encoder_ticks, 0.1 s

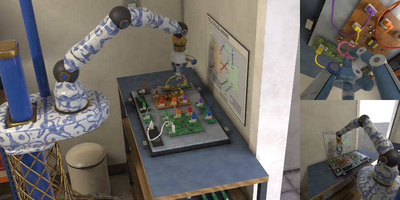R joints 12 44 30 81 -16 59 -165, 594 100 143, -1 13 -99, -100 -7 0, 17, tips 0 28 102, 12 2 149, -9 -1 147. Torso joints 590. Base. Camera 104 -1693 1053, 16 86 -49, 97 -22 -6
2183,2550,2394,2972,1870,2719,171,17,0,28,102,12,2,149,-9,-1,147,590,0,0,2048

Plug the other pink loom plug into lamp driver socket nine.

2191,2575,2403,2935,1889,2760,152,2,0,28,101,-1,-1,143,3,-2,141,590,0,0,2048
